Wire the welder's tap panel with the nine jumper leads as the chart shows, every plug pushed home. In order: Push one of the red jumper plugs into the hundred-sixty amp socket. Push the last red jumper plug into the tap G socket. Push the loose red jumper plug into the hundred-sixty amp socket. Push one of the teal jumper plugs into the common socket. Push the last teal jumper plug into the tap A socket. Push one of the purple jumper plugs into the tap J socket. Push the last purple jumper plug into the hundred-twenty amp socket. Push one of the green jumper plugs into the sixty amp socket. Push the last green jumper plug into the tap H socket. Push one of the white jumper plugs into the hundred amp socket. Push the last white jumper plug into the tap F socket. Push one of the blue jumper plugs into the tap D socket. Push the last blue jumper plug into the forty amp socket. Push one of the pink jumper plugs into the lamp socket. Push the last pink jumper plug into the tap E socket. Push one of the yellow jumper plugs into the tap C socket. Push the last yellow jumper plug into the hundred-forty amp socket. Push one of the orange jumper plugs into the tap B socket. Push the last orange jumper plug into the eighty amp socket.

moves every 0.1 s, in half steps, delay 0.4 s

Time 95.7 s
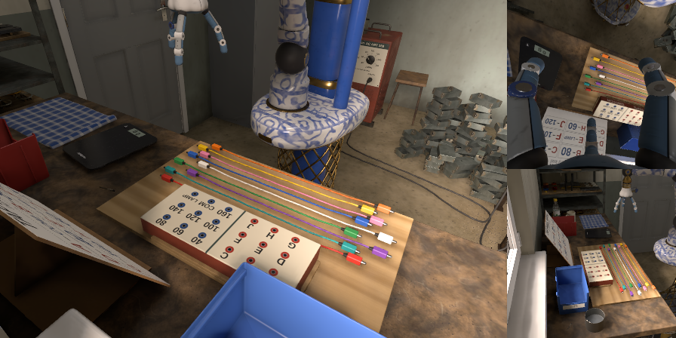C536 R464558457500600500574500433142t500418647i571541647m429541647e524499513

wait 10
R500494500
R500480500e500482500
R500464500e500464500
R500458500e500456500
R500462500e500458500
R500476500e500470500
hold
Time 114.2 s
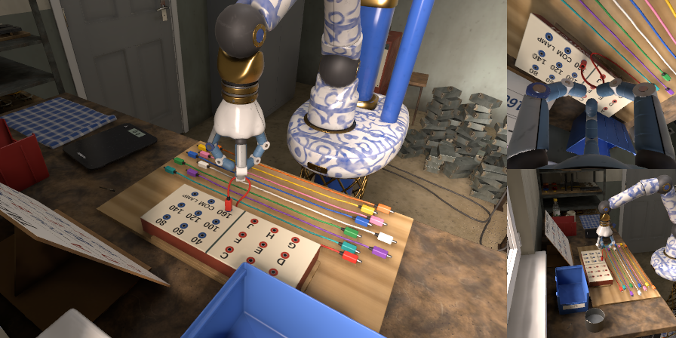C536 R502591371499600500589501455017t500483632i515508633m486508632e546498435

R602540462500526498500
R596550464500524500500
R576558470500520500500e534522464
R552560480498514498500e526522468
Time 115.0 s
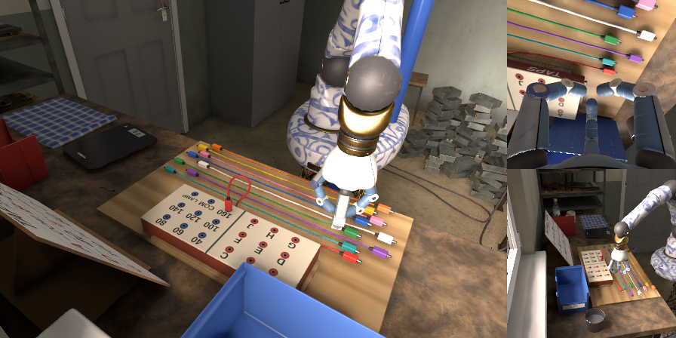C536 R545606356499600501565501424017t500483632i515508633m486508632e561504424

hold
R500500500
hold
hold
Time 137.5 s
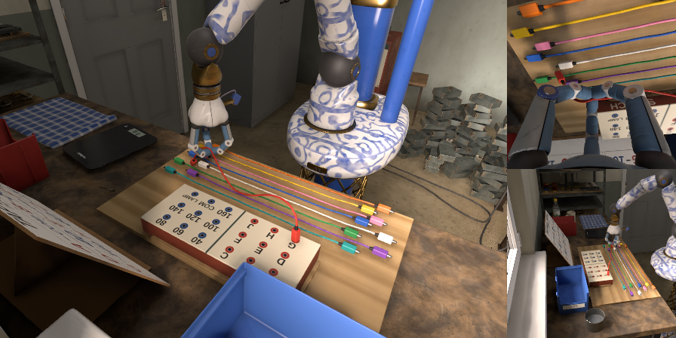C536 R476605416500600500533500405000t500494633i506503634m493505633e534496450

R468498470500488500500
R478500476500492500500
R484500484500494500500
R490500492
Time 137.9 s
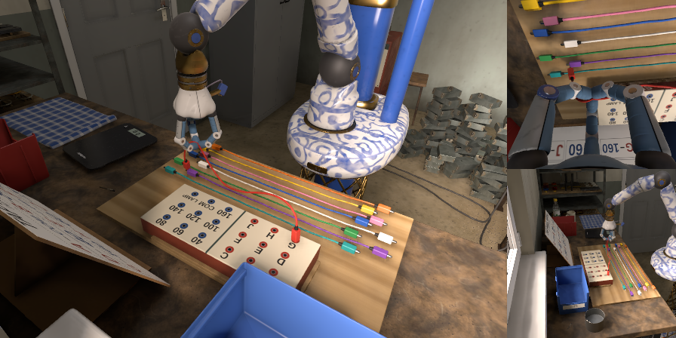C536 R468600409500600500541500409000t500494633i506503634m493505633e529499446

R494500496498498502500
hold
hold
hold
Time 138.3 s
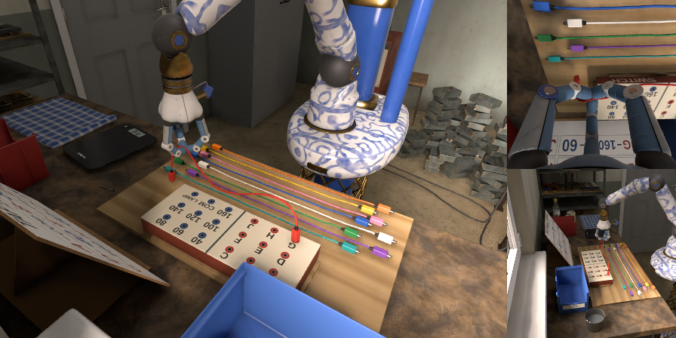C536 R464600405501600500547500411000t500494633i506503634m493505633e525502444

hold
hold
hold
hold
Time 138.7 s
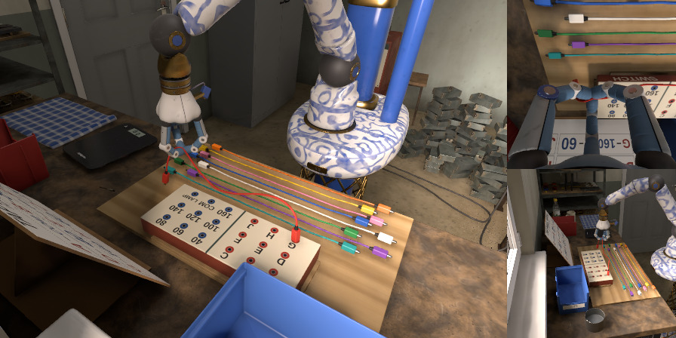C536 R463600404500600500547500412000t500494633i506503634m493505633e526502444

hold
hold
hold
R492498504
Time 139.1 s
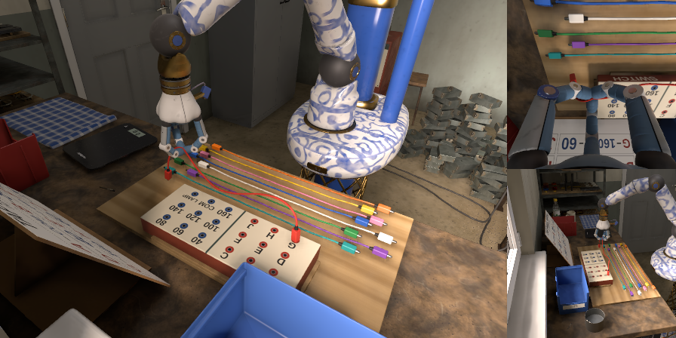C536 R463600404500600500547500412000t500494633i506503634m493505633e526502444

R486498512
R480500518
R476500520
R474502522
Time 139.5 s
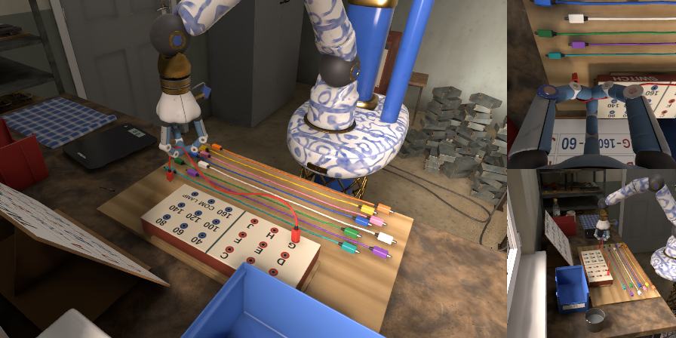C536 R463600404500600500547500412000t500494633i506503634m493505633e525502444

R476506522
R486516514
R498526506502502500500
R510528500502508500500
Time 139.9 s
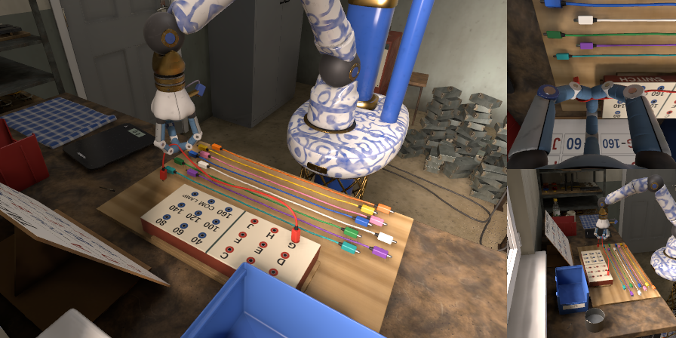C536 R459600408500600500547500412000t500494633i506503634m493505633e523503445

R518526496500514502500
R522524494500516502500
R524524492500516500500
R522526492500512500500
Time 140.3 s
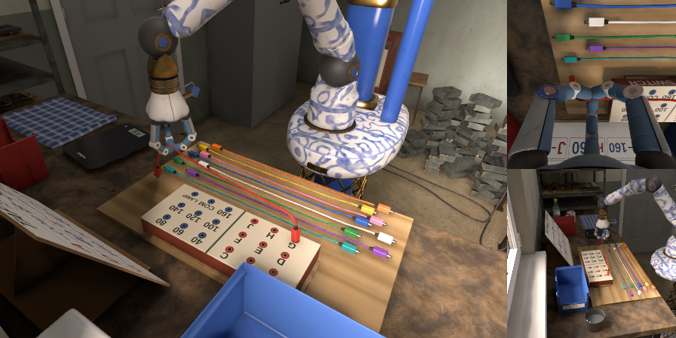C536 R457605411500600500546500411000t500494633i506503634m493505633e521504444

R522526494500510500500
R522526494
R520524494498504500500
R516522496
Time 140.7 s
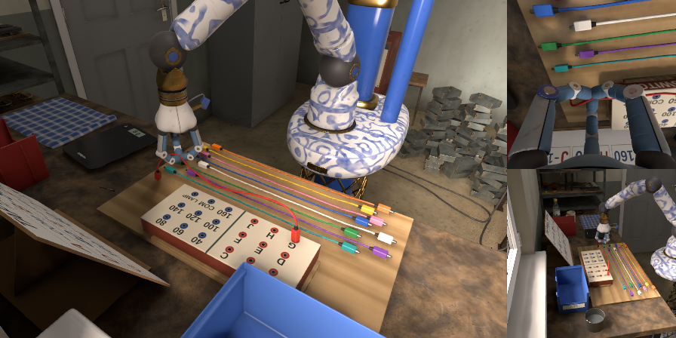C536 R461610409500600500535500406000t500494633i506503634m493505633e522504442

R512516496500500500500
R508512498
R504506498
R502502500
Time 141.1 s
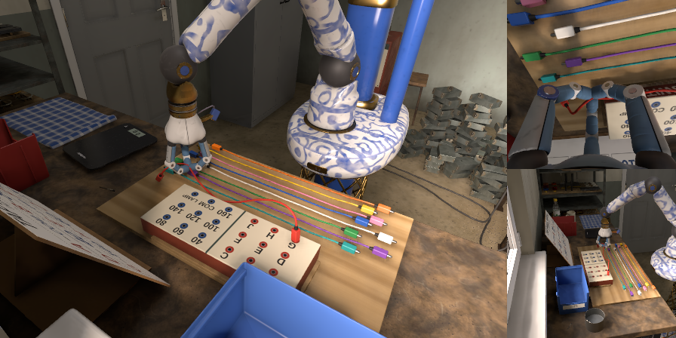C536 R466616408500600500531500405000t500494633i506503633m493505633e523505441

hold
hold
hold
Rt500502497i496499495m505496495
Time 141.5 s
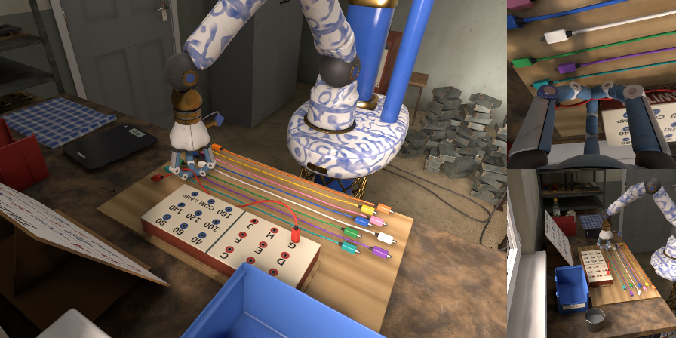C536 R467618407500600500531500405000t500494633i506503633m493505633e523505440

Rt500489500i508505499m493503499
Rt500479500i518511499m483509499
Rt500479502i519513500m480510501
Rt500485502m485508501
Rt500493501i507505500
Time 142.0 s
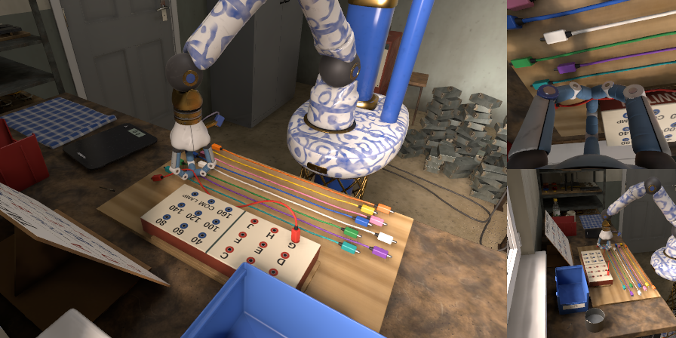C536 R467618407500600500531500405001t500492632i507503632m493505632e523505441

hold
Rt500499499i501500500
hold
hold
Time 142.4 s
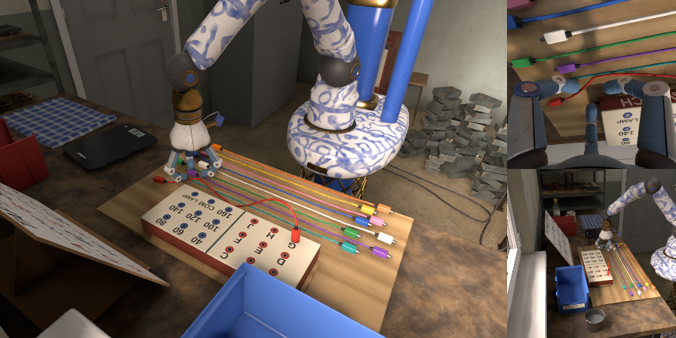C536 R467618407500600500531500405043t500470634i525515632m474515633e523505441

R496486500504496502500t500501499i498499500m503499500
R490472500510490506500t500506499i493496500m508496499
R484468500514482510500t500512499i490494500m511494499
R478474502520476514500t500513500i490494500m510494500
R476484500524472518500t500504498i495497497m505497497
R474492500526470520500t500497500i499499500m501499500
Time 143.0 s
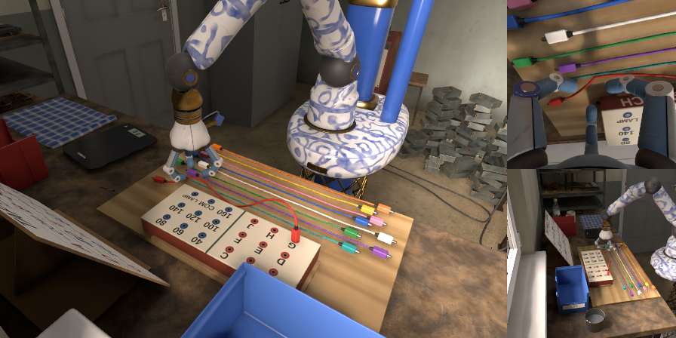C536 R467616407498600502533502406044t500470633i525515632m474515633e524504440

R474498498526470520500t500501500i498499500m501499500
R474504498528468520500t500502502m501499502e522516458
R476508498528468520500t500504501i498499501
R476510498526468522500t500504498i494496497m506496497
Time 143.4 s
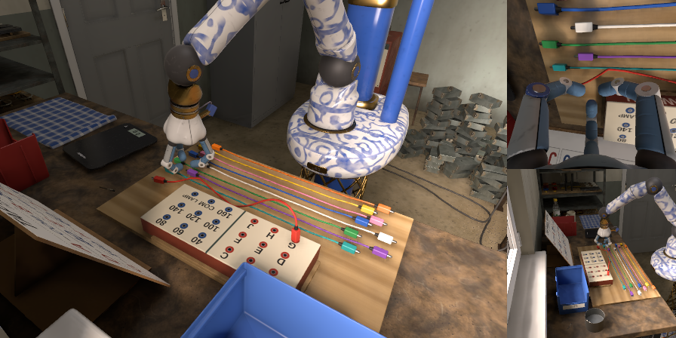C536 R462611408485598515549521415021t500481632i516509631m485509631e528505436

R478510500524472520500t500510493i486492490m514492490
R482508500520476516500t500501500i501500500m500501500
R488506500516482512500m496503503
R492504502510488508500
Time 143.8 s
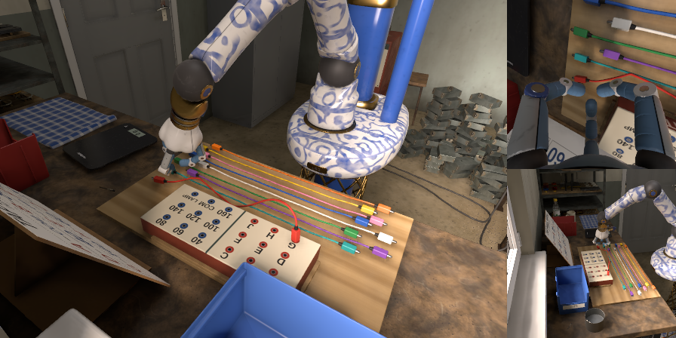C536 R455612408466590528563544435019t500482633i514508632m485508633e532509427

R494502500506494506500
Ri501501501
R500502500
hold
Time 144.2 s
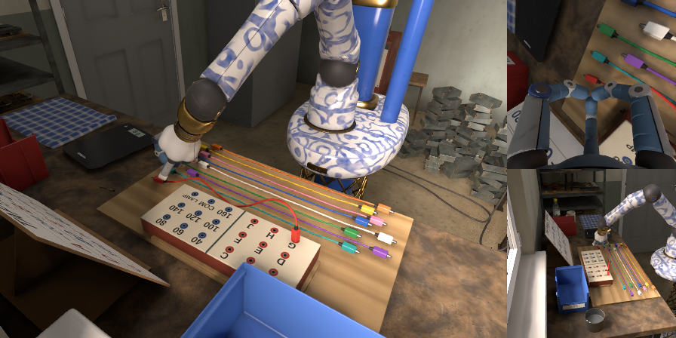C536 R451614408452581533566558453013t500485632i512506631m488507631e535511422

R500500500
hold
hold
R492522506500498500500
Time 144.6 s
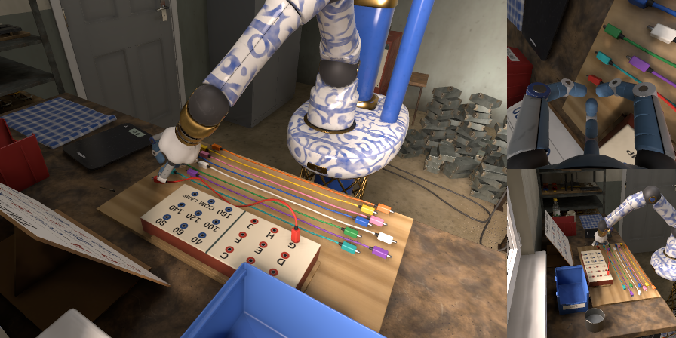C536 R451614408450580534566560455017t500484633i514508632m486508633e535512422

R484542510
R486544508
R492536506
R496524504
R498518500
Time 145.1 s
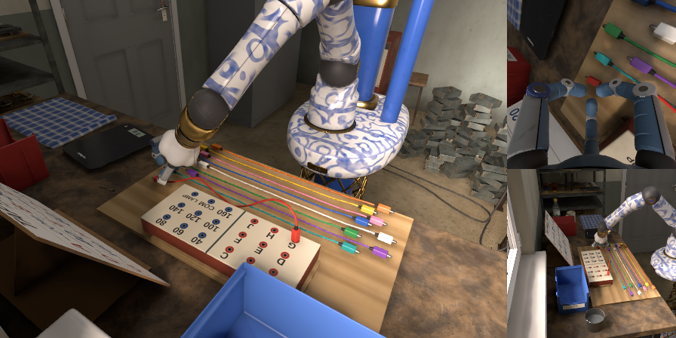C536 R449619409450580534566560455017t500484633i514508632m486508633e533515420

R500512500
R502508500
R500504500
hold
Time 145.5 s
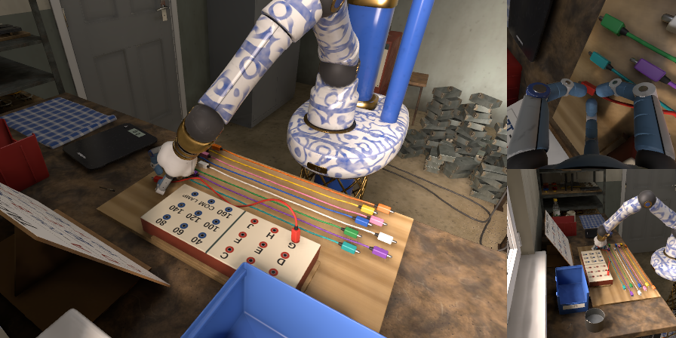C536 R448625410450580533566560455017t500484633i514508632m486508633e531518417

hold
Rt500505500i496499500m504498500
hold
Rt500505500i496498500m504498500
Rt500500499i495498500m505498500
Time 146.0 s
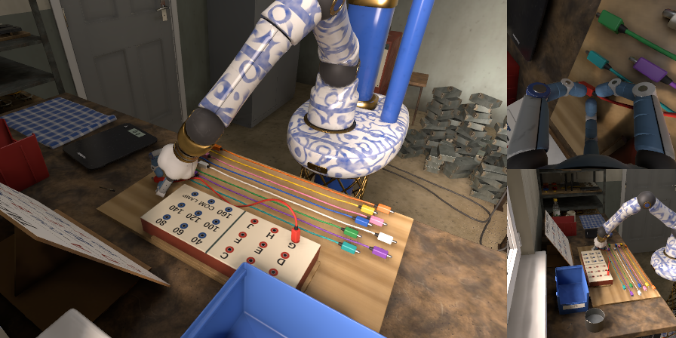C536 R448626410450580533566560455016t500484633i514507632m486507632e531519417

Ri499500500m501500500
Rt500503498i496498497m504498497
Rt500504498i495498496m505498496
hold
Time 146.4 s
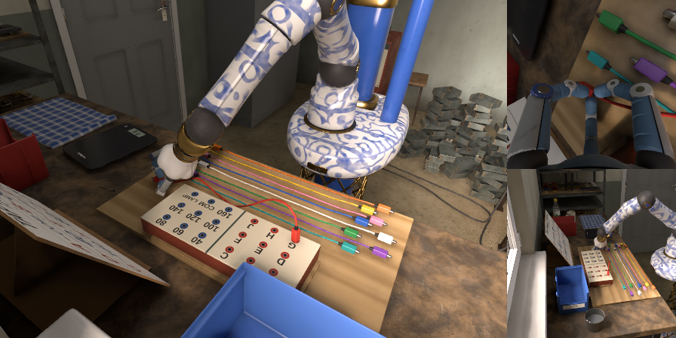C536 R448626410450580533566560455010t500487633i511506633m489506633e531519417

hold
Rt500503499
Rt500503499i494497496m506497496
Ri495498496
Rt500502500i496498497m505498497
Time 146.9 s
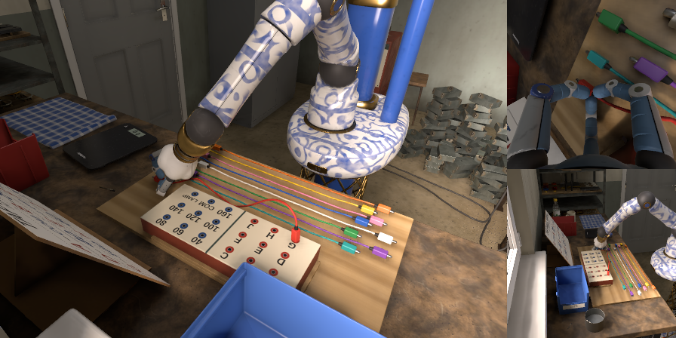C536 R448626410450580533566560455007t500489631i511505632m490505632e531519417

R500500500
R500496500
R500490502
R500484502t500502499i494497496m505497496
R500480500t500503498i493497495m505497496
R500476500t500504498m506497495
R500478500i493498496m507497496
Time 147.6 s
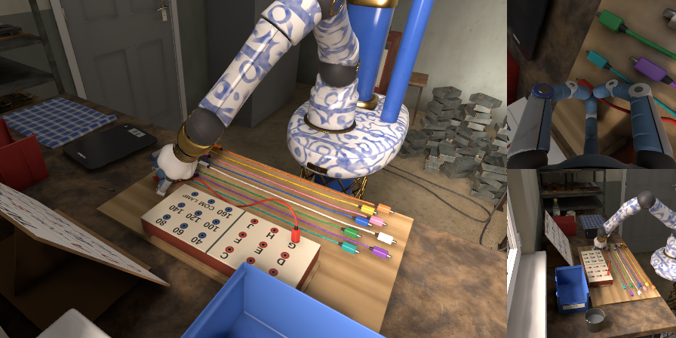C536 R448625410450580533566560455006t500490631i511505633m491505632e531518417

Rt500503499i492497495m508497495
Ri491497495m509496495
Rt500504498i490496494m510496494
hold
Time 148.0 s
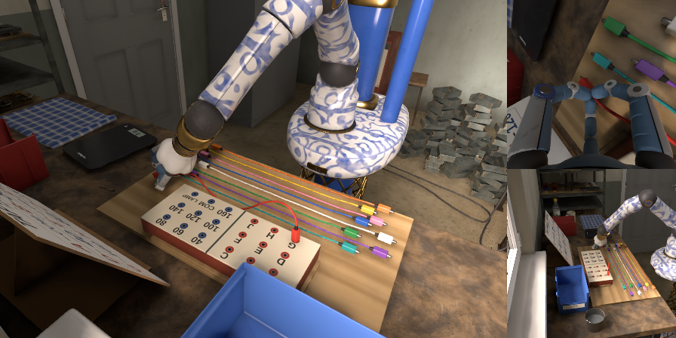C536 R448621410450580533566560455002t500492630i509503631m491504631e532515420

R500496500t500504498i490496493
R500490500m511496493
R502478500t500505498
R506462498500500498500i489496493
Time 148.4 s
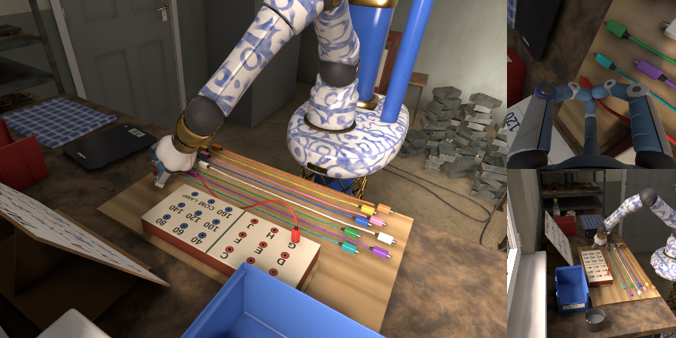C536 R448620410450580533566560455002t500493630i509503632m491503632e532515420

R512448492498498494500t500505497
R528438480494492486500
R546432468490488478500
R564436454486486472500
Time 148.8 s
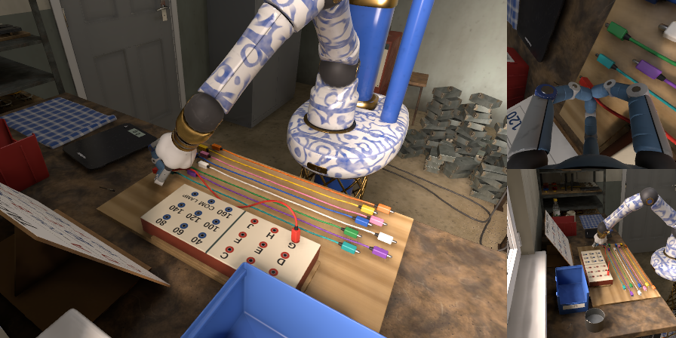C536 R448616410450580533566560455001t500493631i509503632m491503632e533512422

R576446444486484468500
R584462438486484470500
R590476434486484472500
R592488434488486472500
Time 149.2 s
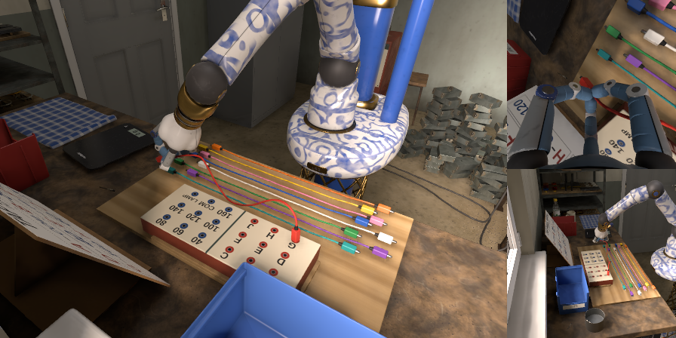C536 R456603404458587525576549457001t500494631i509503633m491504633e536503433

R590498434488486472500
R588510434486488468500
R578518440484490464500
R552530460484492462500e472516488
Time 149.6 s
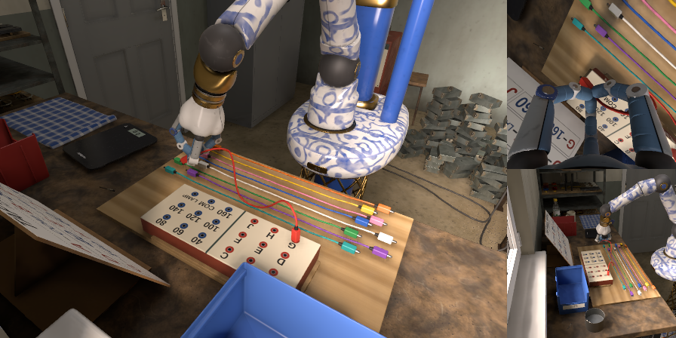C536 R476595390475596512589528463001t500494631i509503633m492504633e539499439

R526538480486496464500
R508534492490498470500
R500526498492500478500
R500516500496500488500
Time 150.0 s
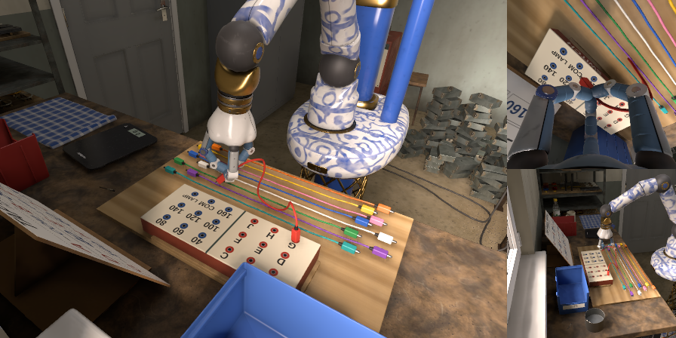C536 R494598377497600501595503470001t500494631i509503633m492504633e536500437

R500506500498500494500
hold
hold
hold
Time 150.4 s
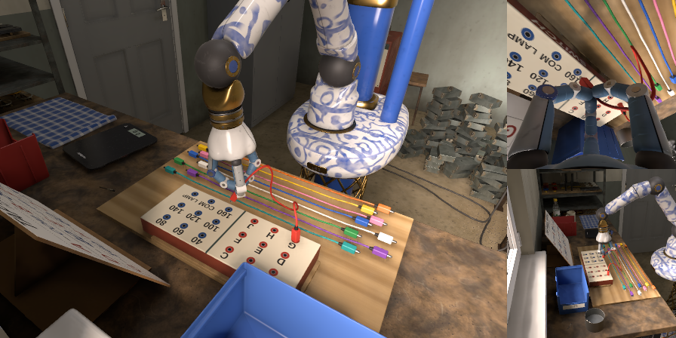C536 R496604375517598495594482472001t500494631i509503633m492504633e529504436

hold
hold
R500502502502500510500
R502506502506500520500
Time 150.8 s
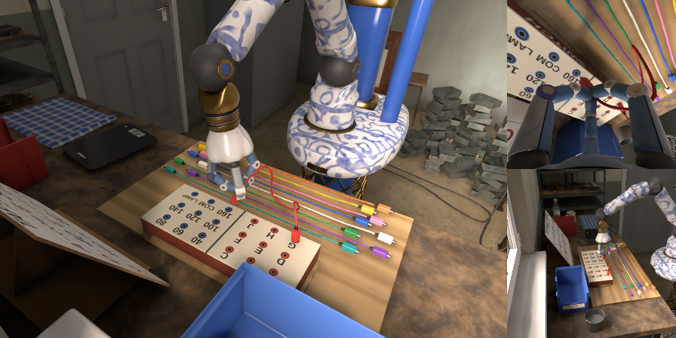C536 R497605375518598495594481472001t500494631i509503633m492504633e529504436

R504508502508500524500
R504508502506500522500
R502510498504500514500
R500514494
R500514492
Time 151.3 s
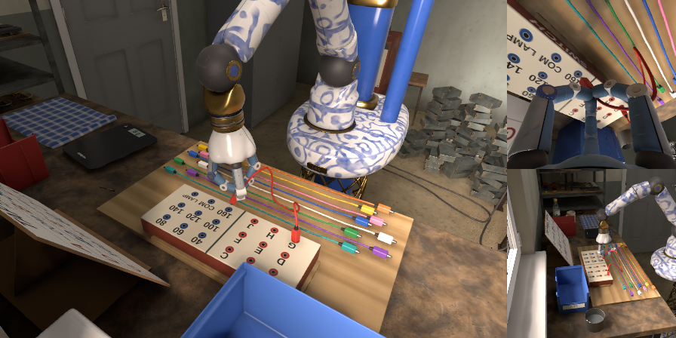C536 R497606376509600497595491471001t500494631i509503633m492504633e533503435

R498510494
R496502498500500502500
R490498502
R486496504
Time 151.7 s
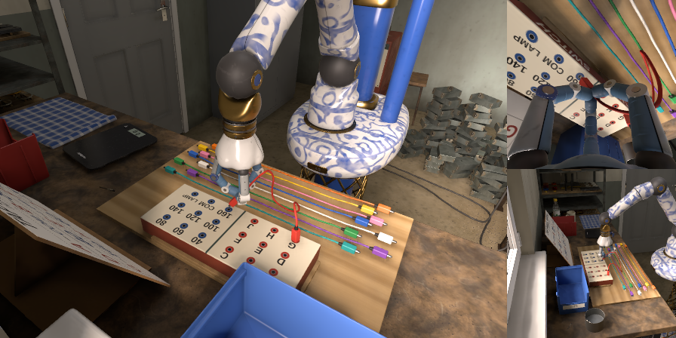C536 R497609375501600500596499471001t500494631i509503633m492504633e535503433

R484496506
R482498506
R482500506
R484502506
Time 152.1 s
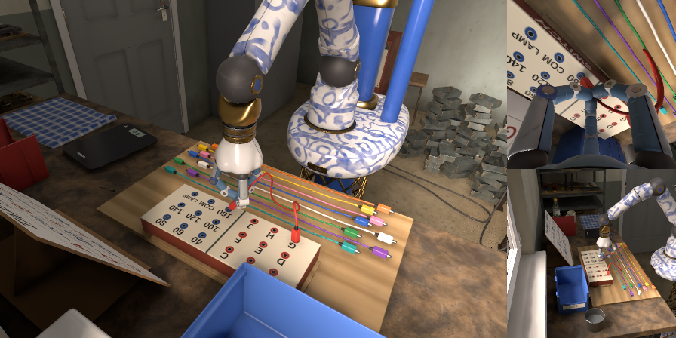C536 R496609374500600500596500471001t500494631i509504633m492504633e534503433

R486504506
R490506504
R494510502
R498516500
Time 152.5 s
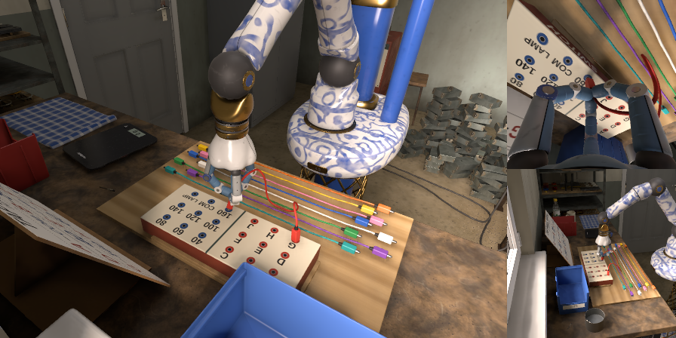C536 R492608376500600500596500471001t500494631i509503633m492504633e533504433

R498518500
R500522500
R500524500
R500518500
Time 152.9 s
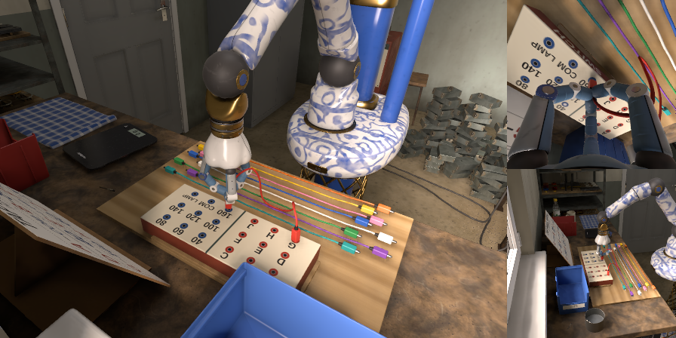C536 R491608376500600499596500471001t500494631i509503633m492504632e532504433

R500520502
hold
hold
hold
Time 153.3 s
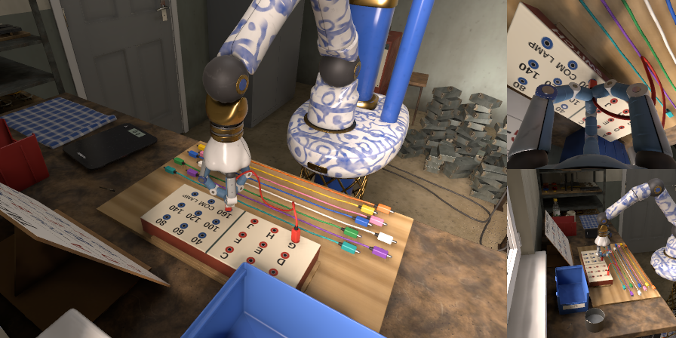C536 R491610376500600499596500471002t500493630i510504632m491504632e532505433

R500508502t500504499i490496494m510495494
R500500502t500498500i496499497m504498497
R500498502t500492502i502503500m497502500
R500496502t500490502i505505500m494504500
R500492500i506505501m494505501
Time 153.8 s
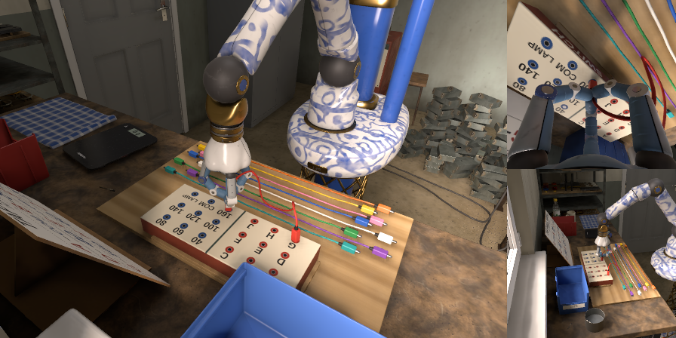C536 R491610376500600499596500471002t500493630i509504632m491504632e532505433

R500486500t500496501
R498472500i502501501m498501501
R490454502
R466440510m500499500
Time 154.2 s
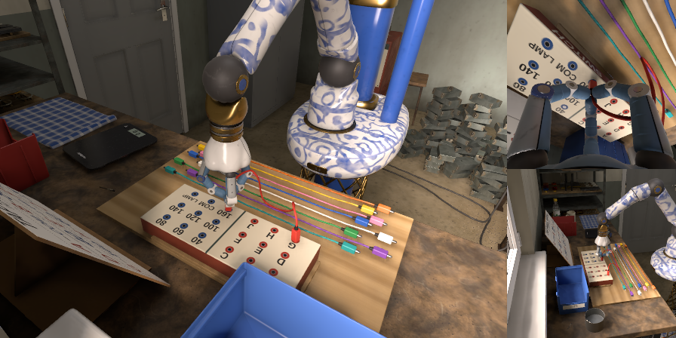C536 R490609376500600500596500471012t500486632i512507632m488506632e532504433

R442436524502500502500
R426450552506502512500
R422470578510504526500
R430502596514506536500
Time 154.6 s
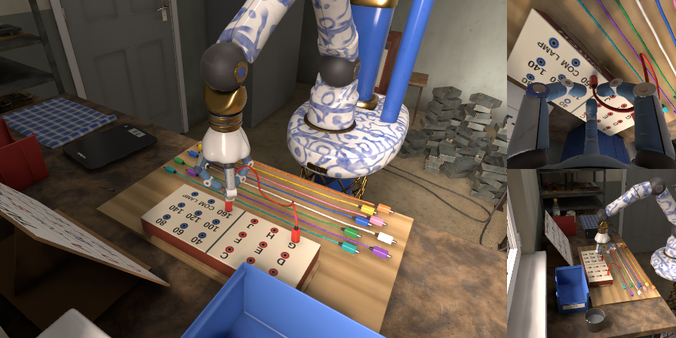C536 R487599377500600500596500471018t500483632i515509633m485508633e533502436

R442534604516508542500
R446548606518508546500
R448550602518506546500e530498484
R458554584514504538500e522510466
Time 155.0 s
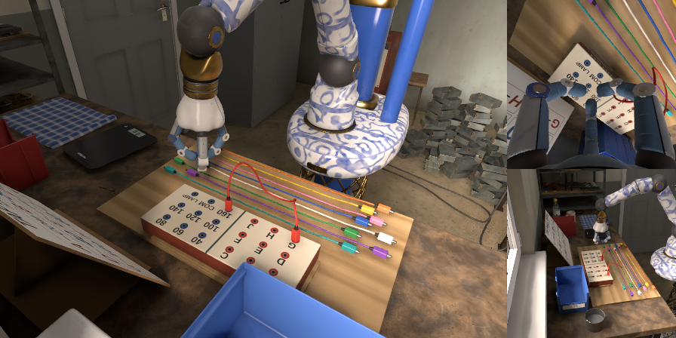C536 R472592390487599505594514470018t500483632i515508633m485508633e534499442

R470556562510504528500
R482554536506502518500
R494546514
R500530502
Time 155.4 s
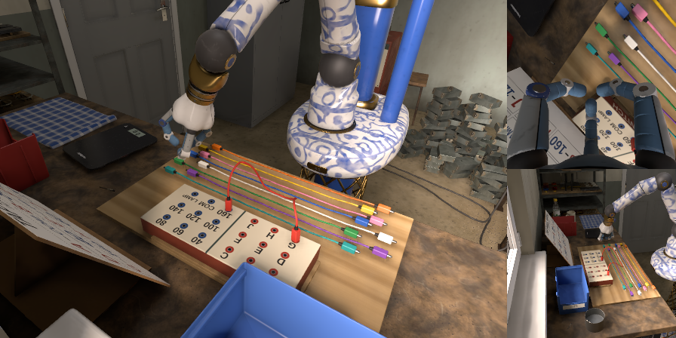C536 R458604414455587518582549469018t500483632i515508633m485508633e539498439

R502514500
R502504500
hold
hold
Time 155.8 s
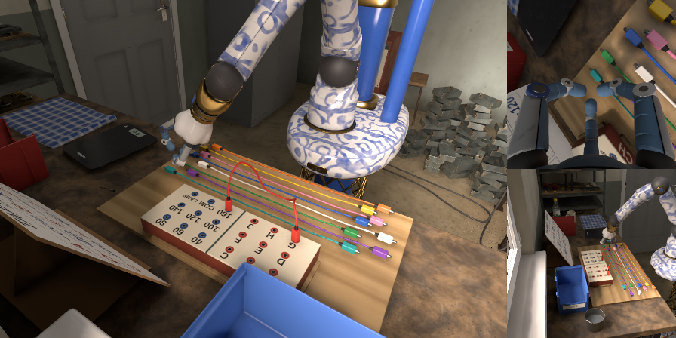C536 R455613419448583520577556469018t500483632i515508633m485508633e538503432

R490522504502508506500
R480544508504514510500
R482546504504510508500
R490536504
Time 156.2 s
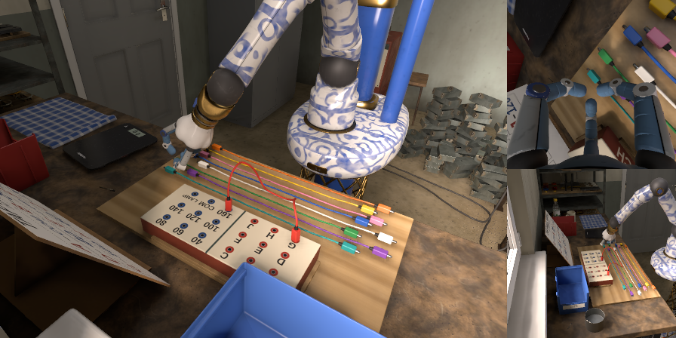C536 R456614419448583520577556469018t500483632i515508633m485508633e539503432

R496524502
R498516502
R500512500
R500510500
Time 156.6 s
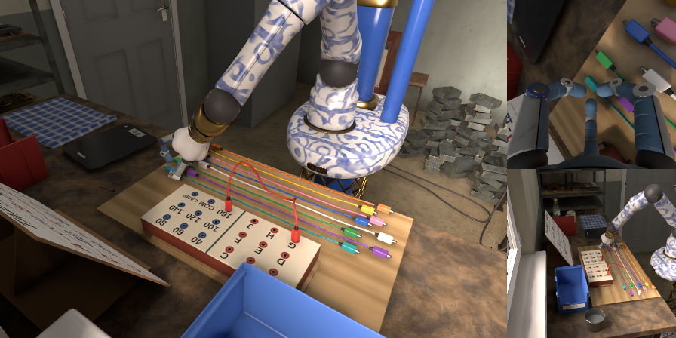C536 R452623420446580526572560465018t500483632i515508633m485508633e537511422

hold
Ri499501500m500501500
Ri499502500m501502501
hold
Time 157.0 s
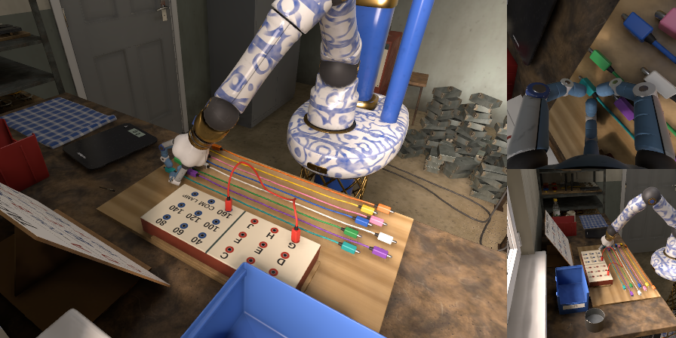C536 R452626420446580526572560465017t500483632i515507633m485507632e536513420

Rt500503500i497500500m503501501
Rt500505500i495499500m505499500
hold
Rt500504500i495499500m505498500
Rt500499500i499501500m505498500
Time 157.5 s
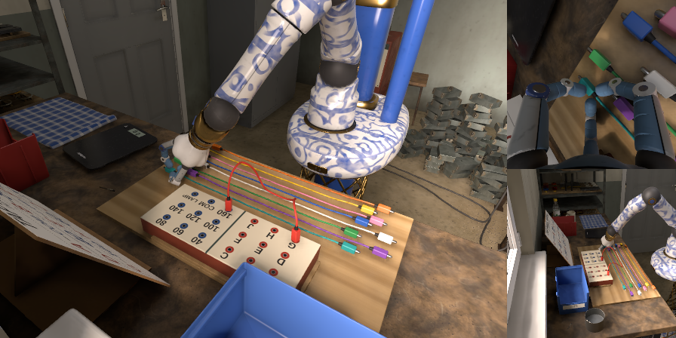C536 R452626420446580526572560465017t500484632i515507632m486507633e536513420

Rm505498500
Rt500501499i497499498m502499498
Rt500504498i494498497m505498496
hold
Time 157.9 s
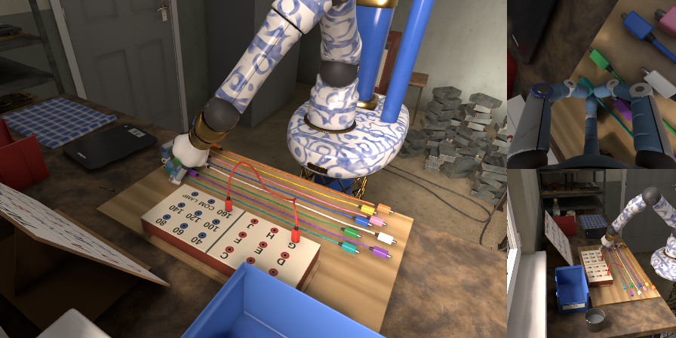C536 R452626420446580526572560465009t500487633i512506633m490505633e536513420

Ri494498497
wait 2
R498500500
R498494500
R498488502
R500482502t500502500i494498497m505498497
